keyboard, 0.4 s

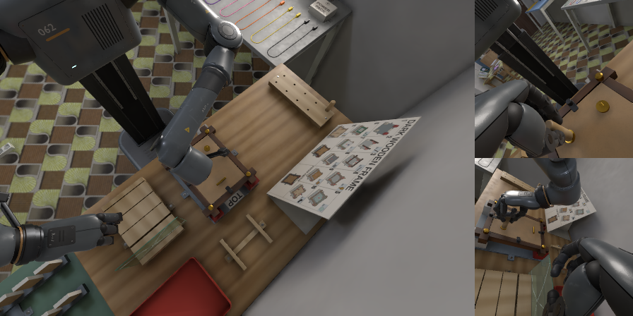R -284 558 23, 1 100 0, 97 -1 23, 9, tips 17 28 108, 25 64 109, 6 44 75, -13 40 66. L -134 688 247, -3 100 -2, 59 0 -81, 8, tips 17 -34 123, 25 -59 125, 6 -59 124, -13 -42 57. Base. Camera 805, 4 94 34, 100 -4 0

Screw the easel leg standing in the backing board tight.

R> x1 L> w1 e5 x8 thumb -1 0 1 ring 0 -1 0
